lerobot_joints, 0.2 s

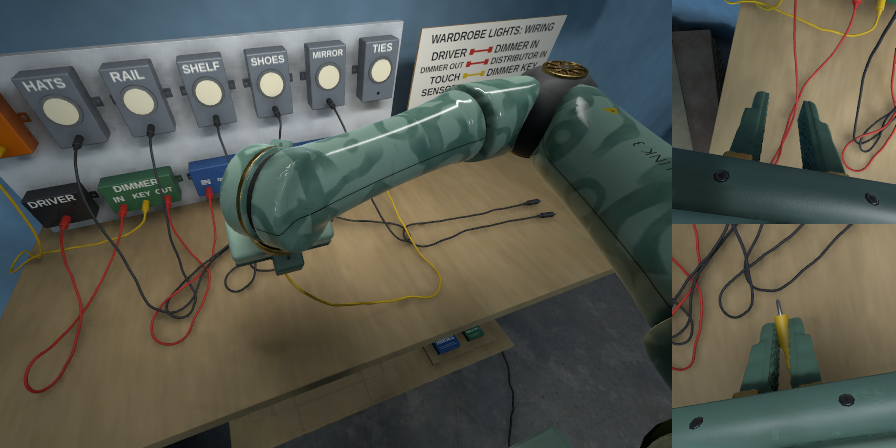R joints 102 23 -93 124 100 -113 139, 446 -47 133, 50 1 -87, -1 -100 -2, 10. L joints 137 67 -122 122 102 -81 79, 507 321 202, 52 1 -85, 0 -100 -1, 27. Torso joints 312. Base. Head -20 45. Camera 153 -26 470, 66 -24 -71, -34 -94 0
{"right_j1.pos": 101.6, "right_j2.pos": 23.3, "right_j3.pos": -92.6, "right_j4.pos": 124.4, "right_j5.pos": 99.5, "right_j6.pos": -113.0, "right_j7.pos": 139.1, "right_grip.pos": 9, "left_j1.pos": 137.3, "left_j2.pos": 67.3, "left_j3.pos": -121.7, "left_j4.pos": 121.9, "left_j5.pos": 101.8, "left_j6.pos": -80.7, "left_j7.pos": 78.9, "left_grip.pos": 24, "t1.pos": 311.6, "forward.pos": 0.0, "left.pos": 0.0, "turn_left.pos": 0.0, "pan.pos": -19.9, "tilt.pos": 45.0}

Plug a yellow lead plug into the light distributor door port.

{"right_j1.pos": 101.4, "right_j2.pos": 23.6, "right_j3.pos": -92.5, "right_j4.pos": 124.6, "right_j5.pos": 99.4, "right_j6.pos": -112.9, "right_j7.pos": 138.9, "right_grip.pos": 0, "left_j1.pos": 137.3, "left_j2.pos": 67.0, "left_j3.pos": -121.7, "left_j4.pos": 121.9, "left_j5.pos": 101.8, "left_j6.pos": -80.7, "left_j7.pos": 79.2, "left_grip.pos": 24, "t1.pos": 311.6, "forward.pos": 1.2, "left.pos": 29.0, "turn_left.pos": 0.0, "pan.pos": -19.9, "tilt.pos": 45.0}
